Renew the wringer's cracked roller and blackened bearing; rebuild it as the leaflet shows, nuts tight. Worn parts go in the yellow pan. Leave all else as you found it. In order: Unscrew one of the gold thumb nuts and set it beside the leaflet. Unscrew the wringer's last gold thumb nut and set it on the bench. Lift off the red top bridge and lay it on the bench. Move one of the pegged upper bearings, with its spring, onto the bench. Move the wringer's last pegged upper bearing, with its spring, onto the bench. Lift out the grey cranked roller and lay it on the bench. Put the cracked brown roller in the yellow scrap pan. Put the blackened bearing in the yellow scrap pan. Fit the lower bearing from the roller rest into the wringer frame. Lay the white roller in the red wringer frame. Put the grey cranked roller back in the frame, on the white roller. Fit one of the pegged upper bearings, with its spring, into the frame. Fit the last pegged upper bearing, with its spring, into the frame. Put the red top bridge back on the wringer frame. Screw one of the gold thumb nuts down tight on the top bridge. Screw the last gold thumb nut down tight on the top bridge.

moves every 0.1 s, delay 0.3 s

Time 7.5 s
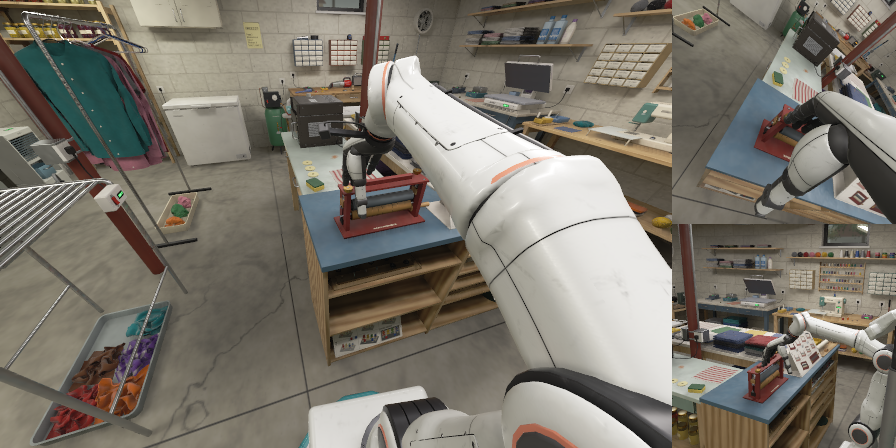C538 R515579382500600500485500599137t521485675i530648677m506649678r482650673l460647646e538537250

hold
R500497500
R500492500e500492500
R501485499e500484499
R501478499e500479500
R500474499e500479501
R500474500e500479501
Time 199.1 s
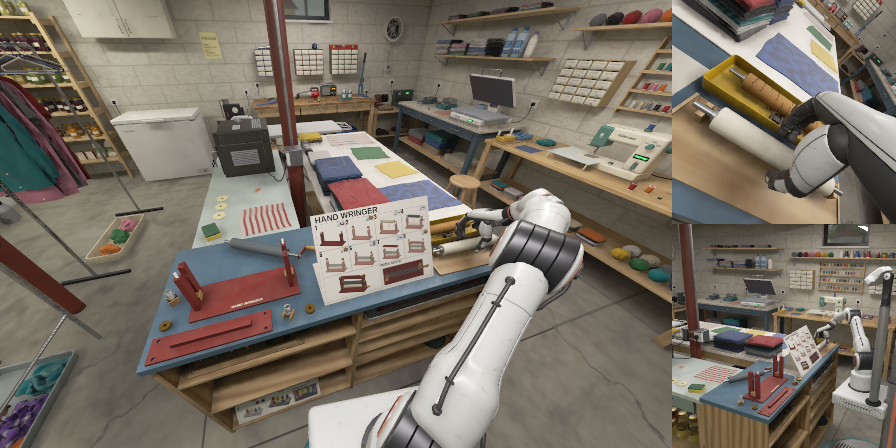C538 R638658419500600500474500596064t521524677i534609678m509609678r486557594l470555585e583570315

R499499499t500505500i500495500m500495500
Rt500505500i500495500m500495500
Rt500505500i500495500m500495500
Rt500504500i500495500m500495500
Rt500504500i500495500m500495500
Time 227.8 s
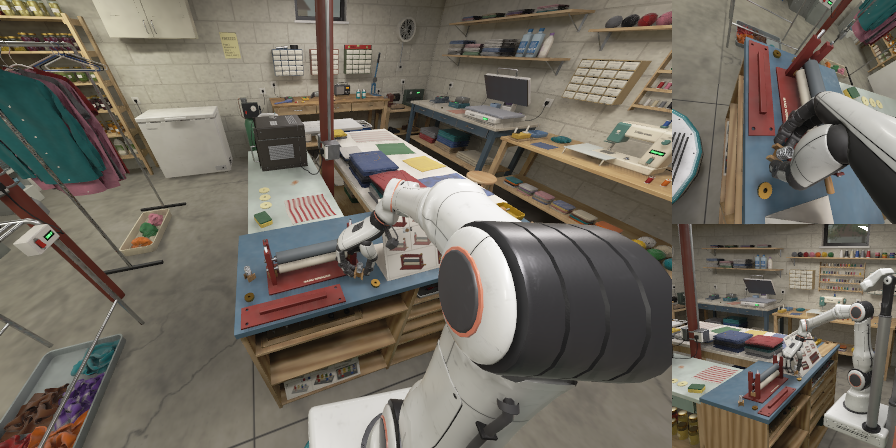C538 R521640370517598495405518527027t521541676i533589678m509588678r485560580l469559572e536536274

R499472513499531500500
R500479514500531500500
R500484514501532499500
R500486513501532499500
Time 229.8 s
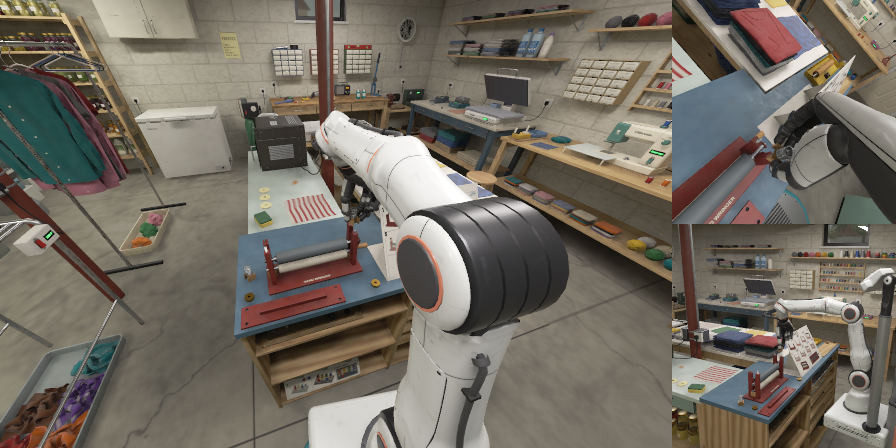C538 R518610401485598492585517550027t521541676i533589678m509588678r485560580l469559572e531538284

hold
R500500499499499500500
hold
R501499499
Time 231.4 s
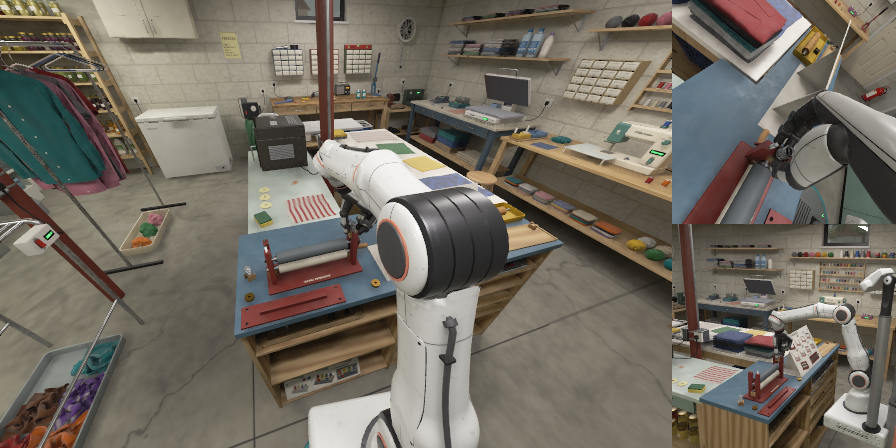C538 R519627405484599496593517533026t521541676i533589678m509588678r485560580l469559572e528541293

hold
hold
Rt500509498i500498499m500496498r500501500
Rt500504499i500499499m500498499
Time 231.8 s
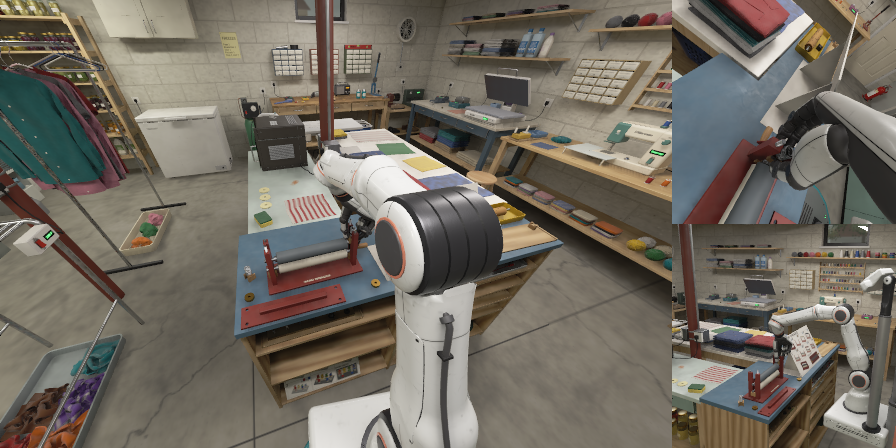C538 R519634405484599496593516533026t521541677i533588678m509587678r485560580l469559572e527541294

Rt500499500i500501500m500501500r500499500
Rt500499500r500499500
R501499499t500499500i500502500m500502500
Rt500498500i500503500m500503500
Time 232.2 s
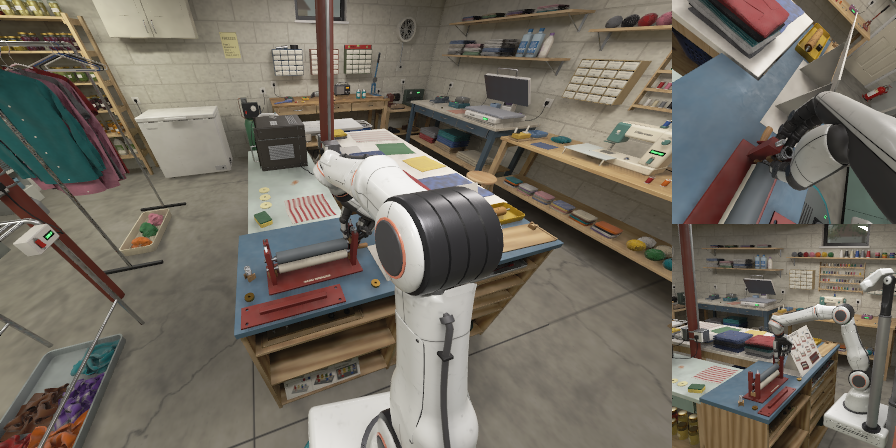C538 R519634405484599497593516533027t521540677i533589678m509588678r486561580l469559572e527541294

Rt500496500i500505500m500505500l500500501
Ri500505500m500506500r500497504l500499502
Rt500499500r500498509l501497507
Rt500502500r500499507l501498504
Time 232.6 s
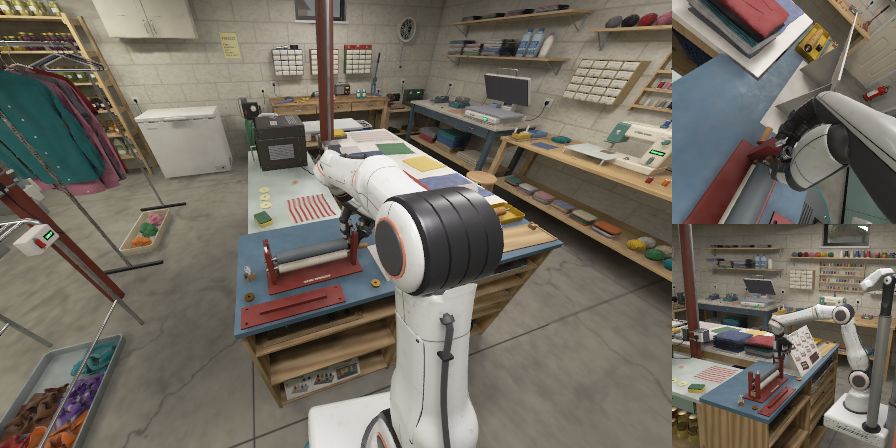C538 R519634405484599497593516533033t521537677i533592678m509591678r486560580l469559572e527541294

Rr500500504l501498507
Rr500500503l501499506
Rr500500503
Rr500500503
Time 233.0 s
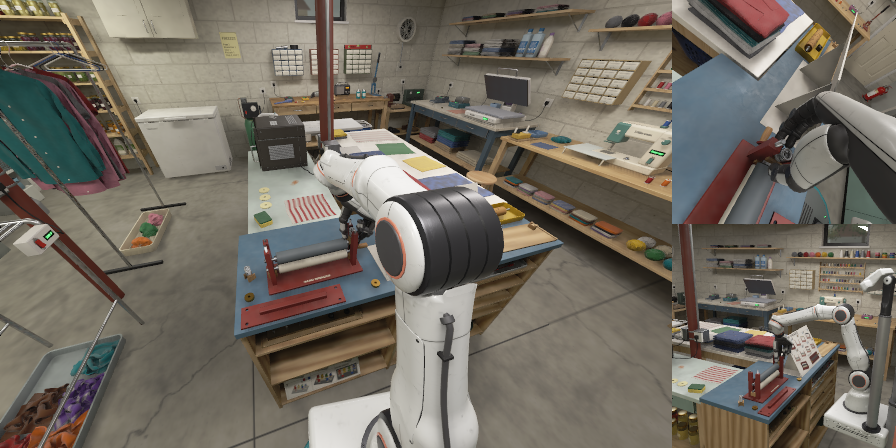C538 R519634405484599497593516533039t521536677i533596678m509596678r486557588l469557578e527541294

Rr500500503l500500501
R501498499
R501486499
R501470499r500500501
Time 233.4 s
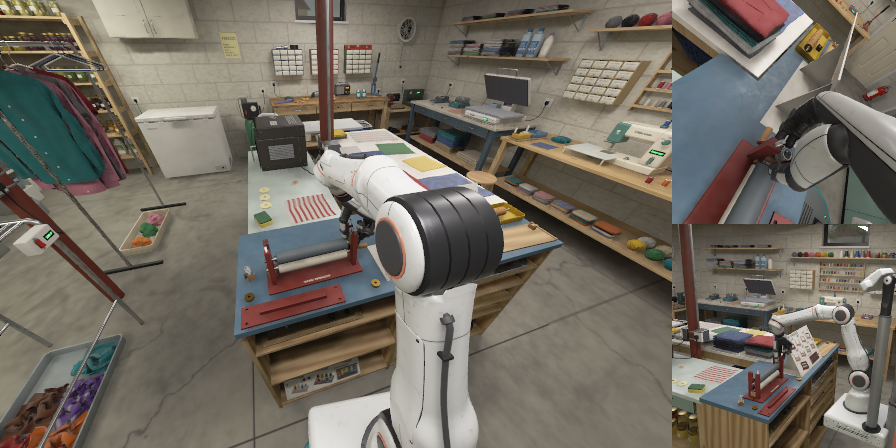C538 R519634405484599497593516533038t521537677i533596678m509596678r486557592l470556584e527541294

R501458499
R500455499500499500500i500501500m500501500
R492461498500493500500
R482474495499485500500
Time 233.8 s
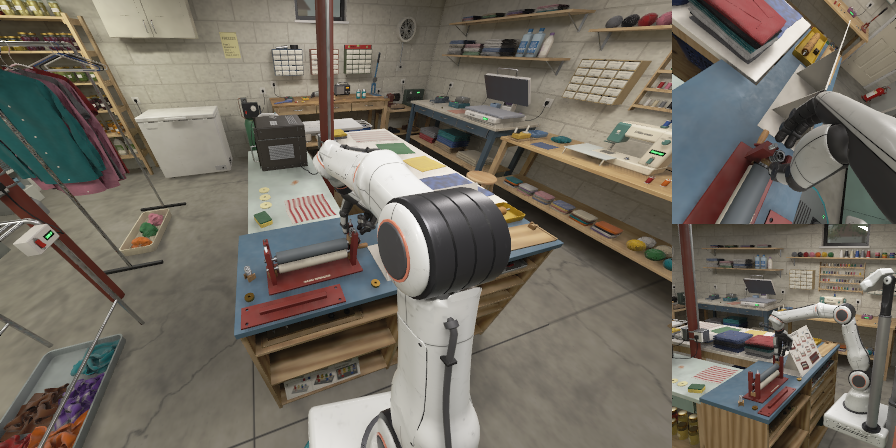C538 R519625405484599497593516533038t521537677i533596678m509596678r486557594l469555584e528541293

R466488492499478499500
R452499489500475500500
R443504487500474500500
R440505486500472501500
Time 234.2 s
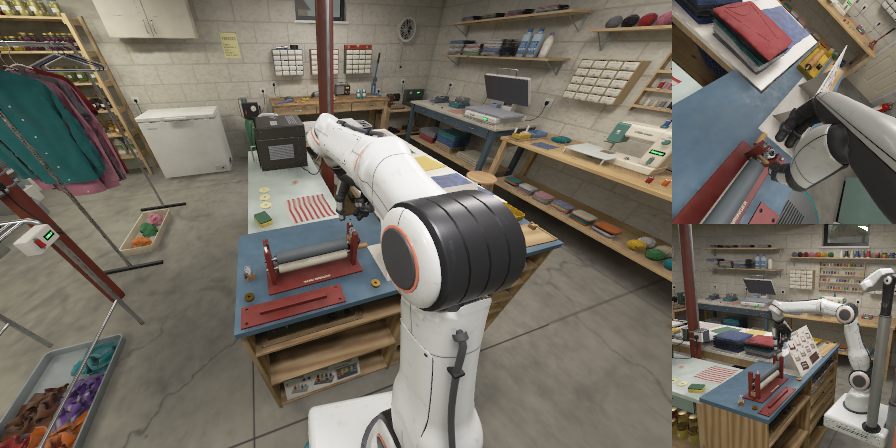C538 R513611403485599494587516547039t521537677i533597678m509597678r486557594l469555584e528540289

R438505486500471501500
R438505486500471501500
R438505485500472501500
R437505485500472502500
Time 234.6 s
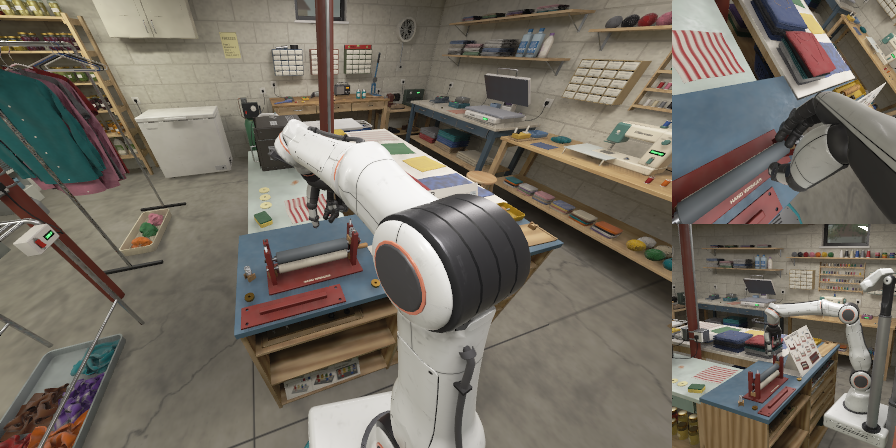C538 R488613398490599488560516578039t521537677i533597678m509597678r486557594l469555584e526539285

R437505485500471502500
R438505486500471502500
R439505486499472502500
R439506486499471502500
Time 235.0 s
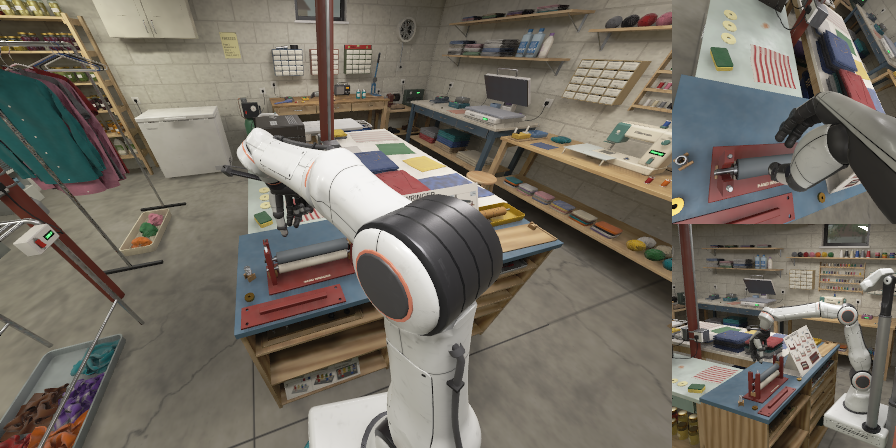C538 R461615392498599484521516596039t521537677i533597678m509597678r486557594l469555584e521539285

R445514487500470502500
R455525488500470502500
R471540492500470503500
R486551496500471503500
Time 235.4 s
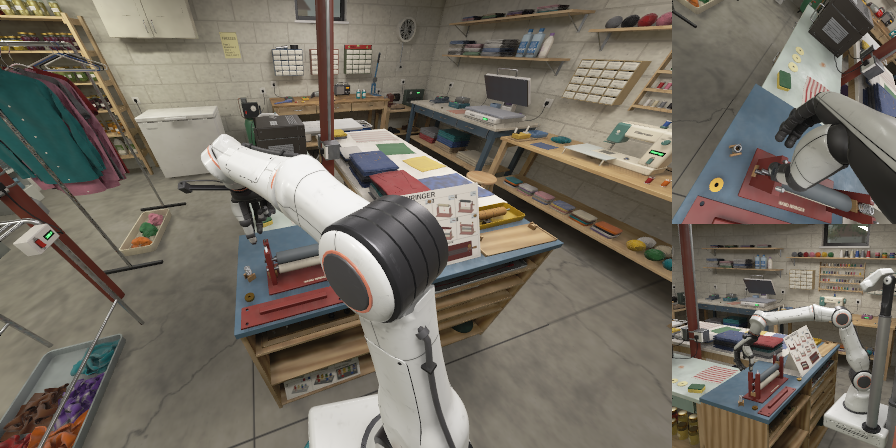C538 R434618386506598483477518596039t521537677i533597678m509597678r486557594l469555584e514542289

R497551499500476503500
R500542499500482502500
R502525500500490502500
hold
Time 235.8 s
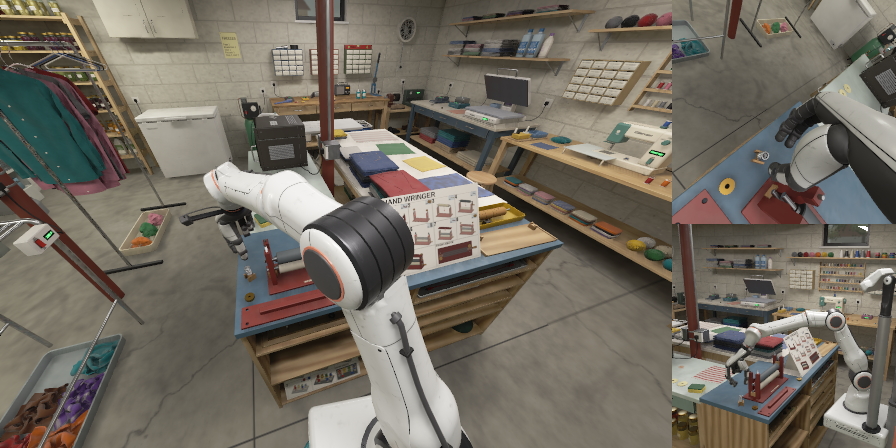C538 R423637383514598487437519576039t521537677i533597678m509597678r486557594l469555584e508546295

R502500500500500502500
hold
hold
R502511499
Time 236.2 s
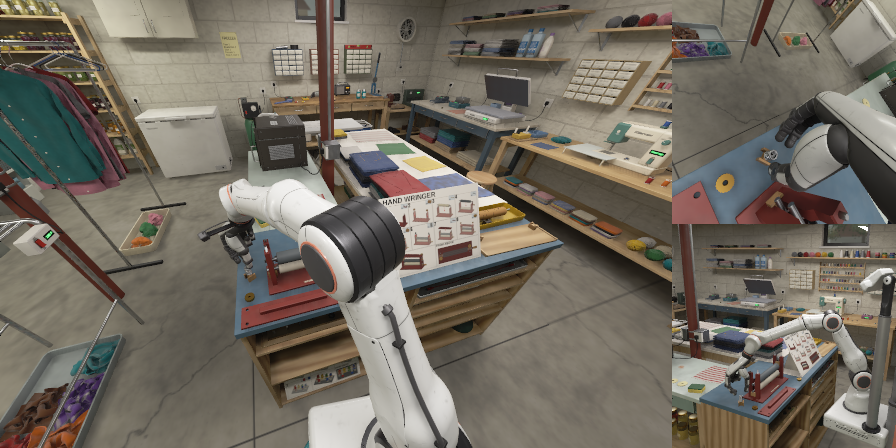C538 R423646384514598489427518566039t521537677i533597678m509597678r486557594l469555584e507548298

R501523499500499501500
R501530499
R501528500
R502522499
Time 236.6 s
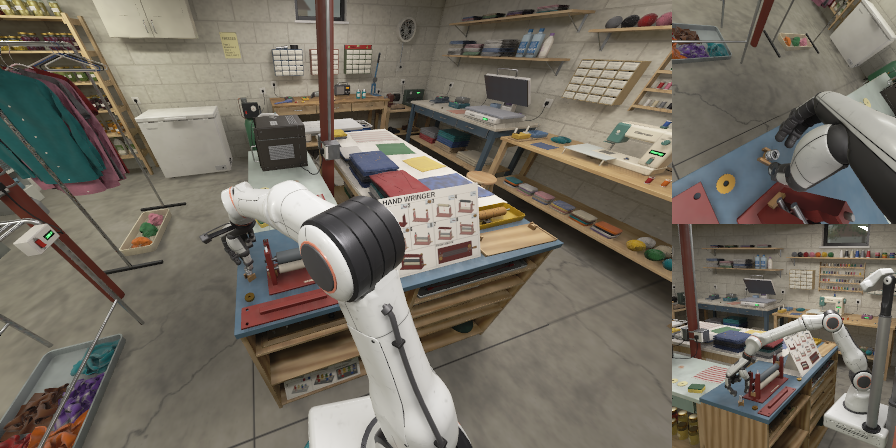C538 R423650383514598489427518566039t521537677i533597678m509597678r486557594l469555584e507548298

R502515499
R501507499
hold
hold
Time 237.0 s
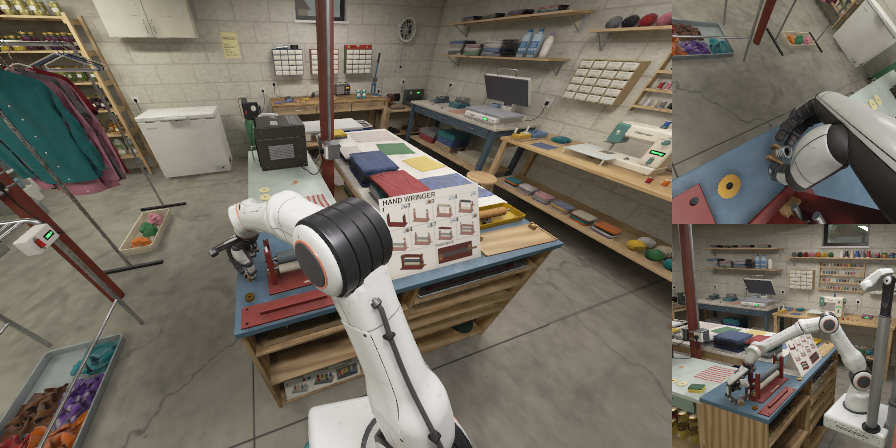C538 R423661383513598488427518565039t521537677i533597678m509597678r486557594l469555584e504550301

Rt500503500i500498500m500497500
Rt500506500i500496500m500495500
Ri500496500m500495500
Rt500505500i500496500m500495500
Rt500499500i500496500m500499500
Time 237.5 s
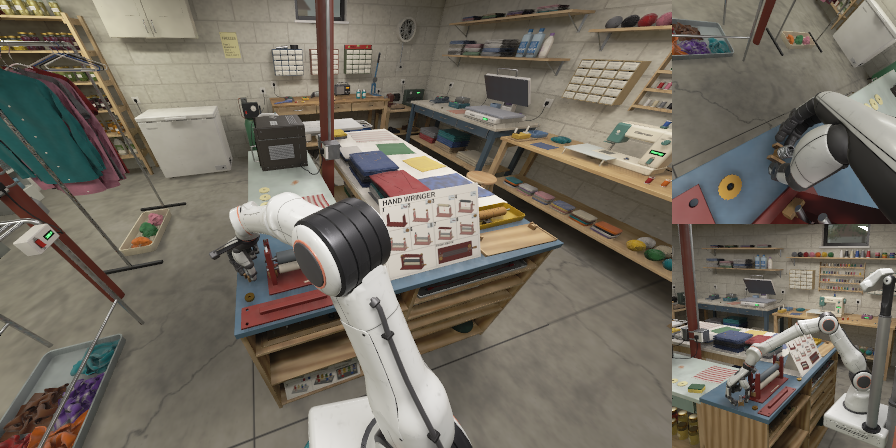C538 R423662383513598488427517566036t521539677i533596678m509595678r486557594l469555584e504551302

Rt500499500i500495500
Rt500505499i500500499m500498499r500500499
Rt501510498i500500499m500496499r500501497l501500498
Rt501513497i500498499m500495498r500500496l501501496
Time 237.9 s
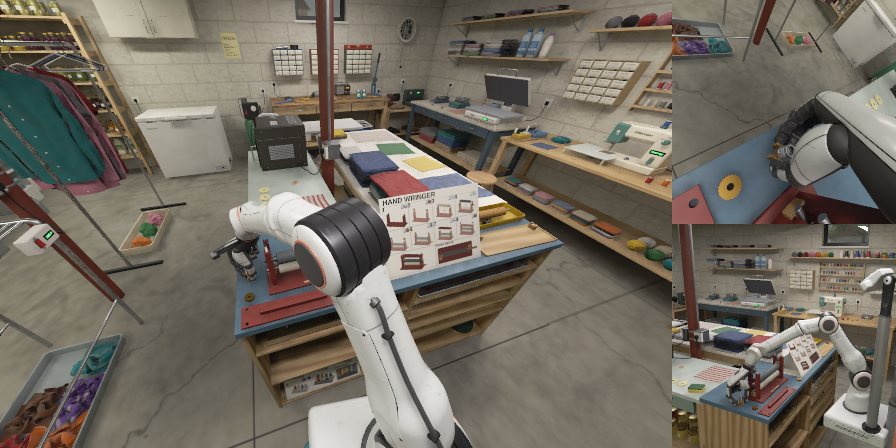C538 R423662383513598489427517566030t521541677i533591678m509592678r486557594l469555584e504551302

Rr500500496
Ri499495499m500494498r500500496l501501496
Rt500509498r500500496l501501497
Ri499496499r500501496l501501497
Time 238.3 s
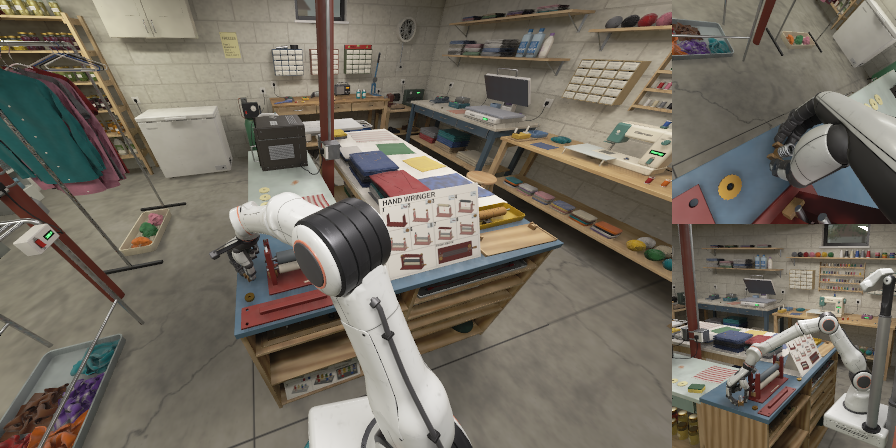C538 R423662383513598489427517566027t522544677i534592678m509591678r486557590l470556581e504551302

Rr500501496l500501497
hold
R501496499r499501496l500501497
R501483499500496500500
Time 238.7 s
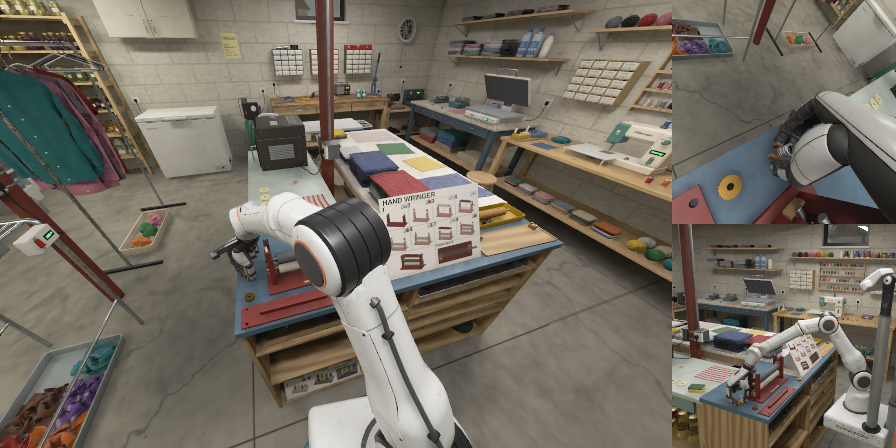C538 R423662383513598489427517566027t522543677i533591678m509591678r486558586l470557578e504551302

R501466499500490500500r499501497l500501497
R501449499500482500500
R501439499500475500500r500502499
R502434499500472501500
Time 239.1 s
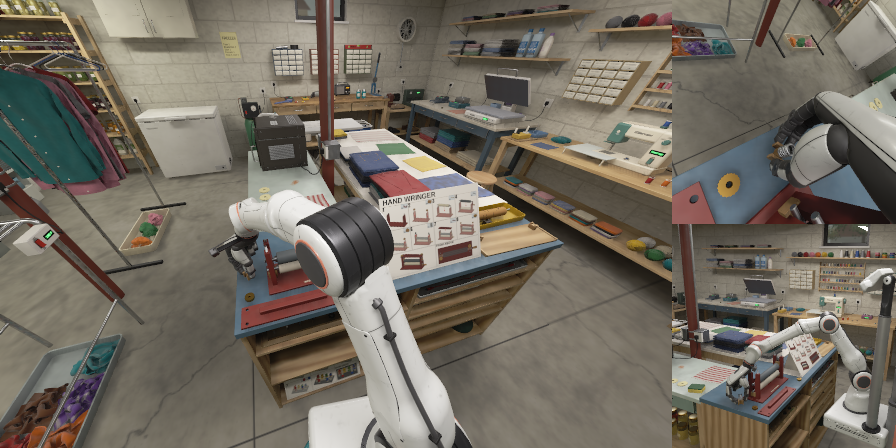C538 R423658383514598489424517562027t522543677i533591678m509591678r486559581l469559574e505550301

R505434498499472501500
R515437498498472500500
R525442496498471500500
R535458496498473500500
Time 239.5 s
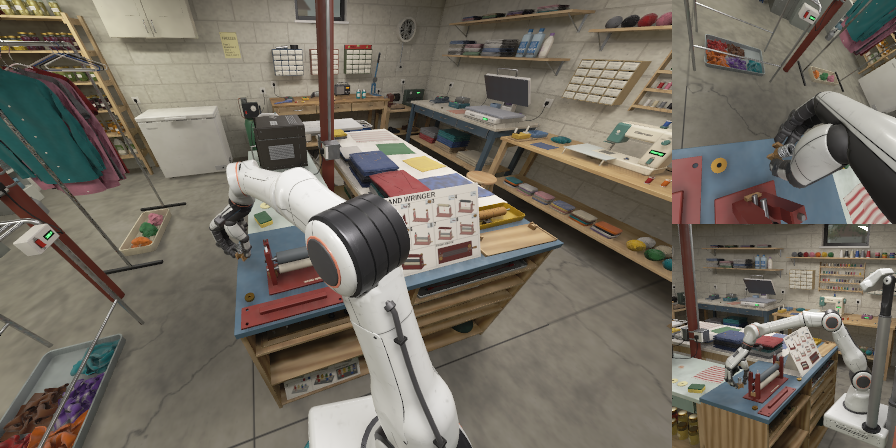C538 R424632383516599496406516530027t522543677i533591678m509591678r486560580l469559572e508548300

R539475495498476499500
R538494495498480499500
R534506496498484499500
R522508497498491499500
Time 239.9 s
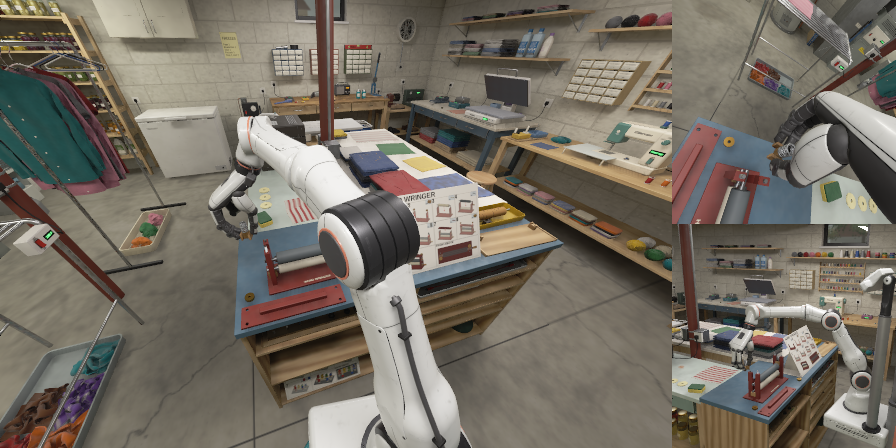C538 R435610382515599503402516489027t522543677i533591678m509591678r486560580l469559572e512548302

hold
hold
hold
hold
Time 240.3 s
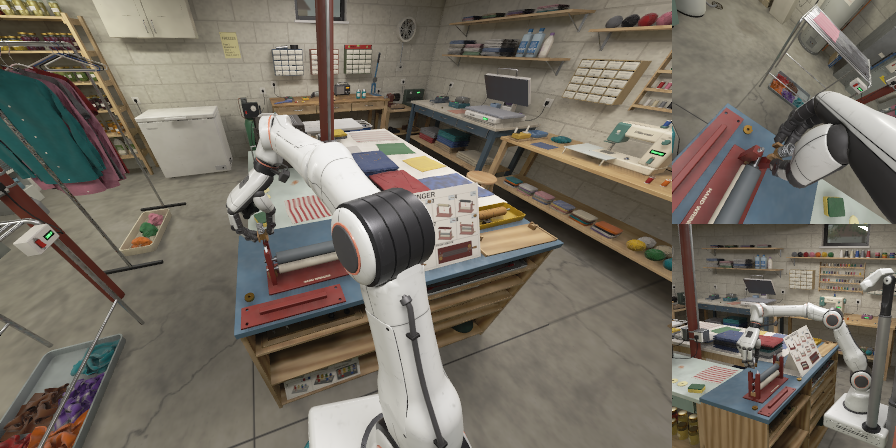C538 R446612381514599505406515470027t522543677i533591678m509591678r486560580l469559572e516547302

hold
R502499499
R503499499
hold
R502498498500499500500
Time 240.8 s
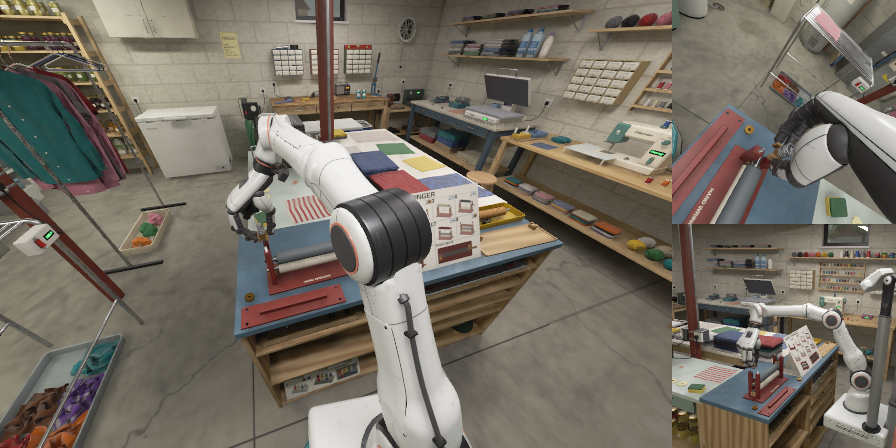C538 R446612381515599505406516470027t522543677i533591678m509591678r486560580l469559572e515547302

hold
R501499499
R501503499
R501511499
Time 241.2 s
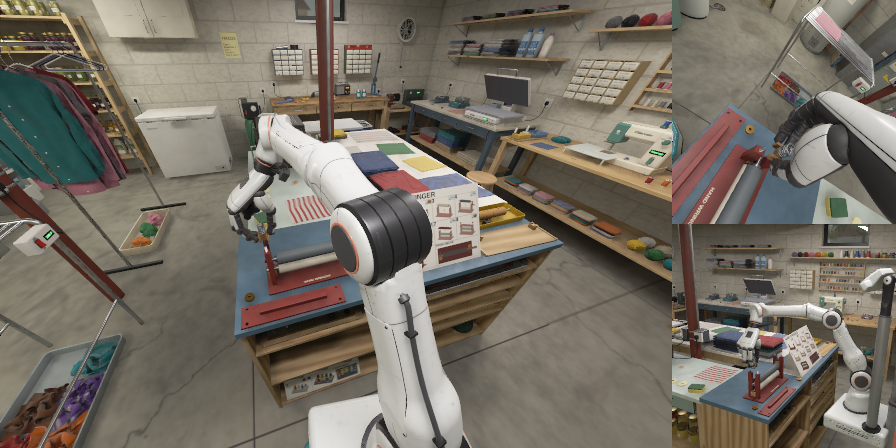C538 R447612381515599505406516469027t522543677i533591678m509591678r486560580l469559572e515547302

R500518499500499501500
R500522499
R502523499
R502523498
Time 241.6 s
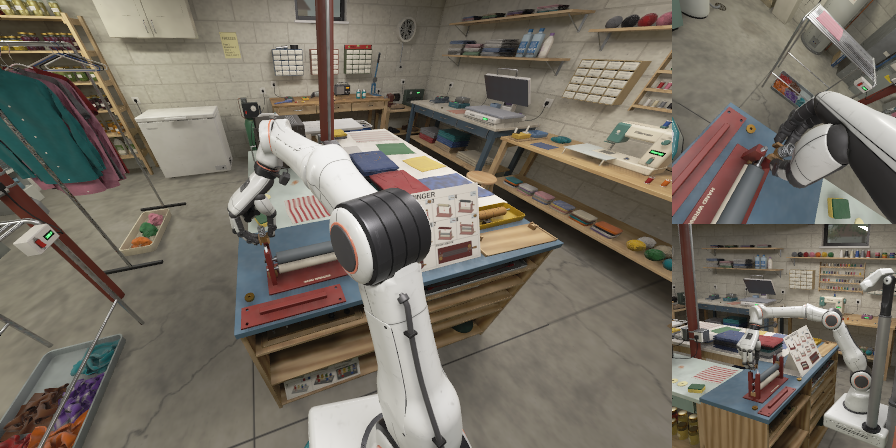C538 R446615381515599504406516469027t522543677i533591678m509591678r486560580l469559572e515547303

R501522499
R501519499
R501517498
R501514498
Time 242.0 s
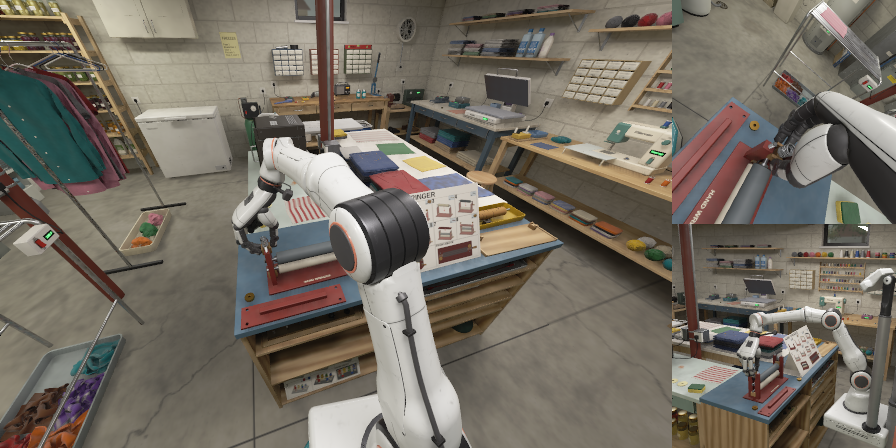C538 R446626381515599504406516468027t522543677i533591678m509591678r486560580l469559572e515548303

R501510499
R501504499
hold
hold
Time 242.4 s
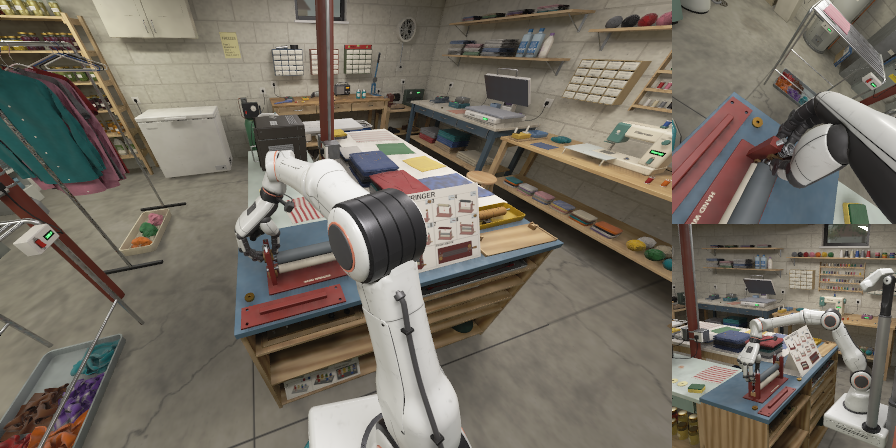C538 R446634381515599504406515468027t522543677i533591678m509591678r486560580l469559572e514548304

Rt500505499i500498500m500497499
Rt501500500i500499500m500499500
Rt500499500i500501500m500501500
Rt500498500i500502500m500502500
Rt500498500i500503500m500503500
